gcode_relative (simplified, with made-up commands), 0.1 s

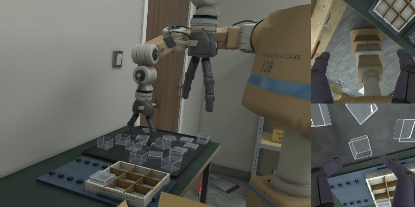R 387 -339 91, -1 0 -100, -54 84 0, 62, tips 0 -39 146, 0 39 146. L 345 40 314, 0 0 -100, 0 -100 0, 126, tips 0 75 146, 0 -74 147. Base. Camera 600 659 422, -25 -95 -19, -97 24 8

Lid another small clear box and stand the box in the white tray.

T1 G91 G1 X-10.2 Y-14.5 Z-1.1 A-0.2 B-0.2 C-2.0 S61.9
T2 G91 G1 X-0.3 Y-0.4 Z0.1
